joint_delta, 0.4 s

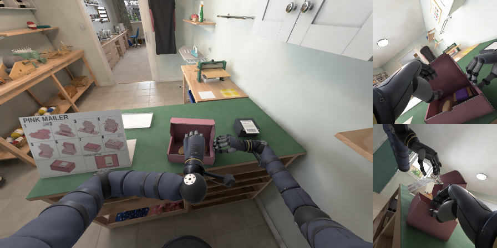R joints 21 32 -14 72 127 -81 -91, 511 -178 78, 9 82 -57, 9 56 82, 8, tips 15 34 124, 21 57 125, 4 57 124, -12 61 122, -28 63 109. L joints 50 10 -84 122 -27 -100 73, 468 -72 185, 66 -9 -75, -74 10 -66, 37, tips 15 -20 124, 21 -73 125, 4 -72 125, -12 -74 121, -27 -75 109. Torso joints 736. Base. Head -3 42. Camera 134 -5 604, 74 -4 -67, -5 -100 0

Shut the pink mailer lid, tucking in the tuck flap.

R470486525489527497467503t500500500i500503500m500503501r500500500 L559473593490607489441501t500500500m500500500r500500500l500500500 B500500500
